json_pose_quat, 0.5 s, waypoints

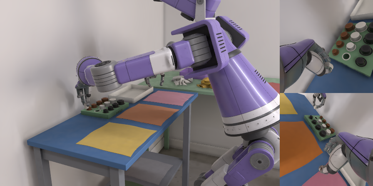R 433 -222 123, 0 0 -100, 84 54 0, 50, tips 15 14 124, 23 79 125, 6 79 125, -10 40 66. L 634 135 86, 0 0 -100, -87 49 1, 14, tips 16 -32 125, 24 -60 125, 7 -62 126, -10 -43 56. Base. Camera -226 1071 484, 49 -83 -27, -86 -50 -2
{"right": {"position": [0.433, -0.222, 0.123], "rotation": [0.002, 0.478, 0.878, 0.000], "gripper": 0.050, "thumb": [0.015, 0.014, 0.124], "index": [0.023, 0.079, 0.125], "middle": [0.006, 0.079, 0.125], "ring": [-0.010, 0.040, 0.066]}, "left": {"position": [0.634, 0.135, 0.086], "rotation": [0.001, 0.506, -0.862, -0.002], "gripper": 0.014, "thumb": [0.016, -0.032, 0.125], "index": [0.024, -0.060, 0.125], "middle": [0.007, -0.062, 0.126], "ring": [-0.010, -0.043, 0.056]}, "base": [0.000, 0.000, 0.000]}

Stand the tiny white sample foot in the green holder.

{"right": {"rotation": [0.000, 0.474, 0.881, -0.001], "gripper": 0.049}, "left": {"position": [0.625, 0.070, 0.076], "rotation": [0.001, 0.499, -0.867, -0.002], "gripper": 0.000, "thumb": [0.017, -0.047, 0.120], "index": [0.023, -0.054, 0.123], "middle": [0.006, -0.054, 0.122]}, "base": [-0.001, 0.000, 0.000]}
